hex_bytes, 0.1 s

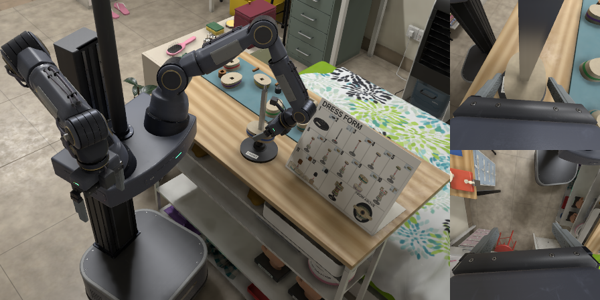R -268 887 773, 0 100 0, 56 0 83, 110. L 179 1217 1426, -56 74 38, 55 0 83, 94. Base. Camera 1320, 2 68 73, 100 -3 0

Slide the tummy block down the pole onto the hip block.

80080080080080080000080A7FD76A800800800247800800800
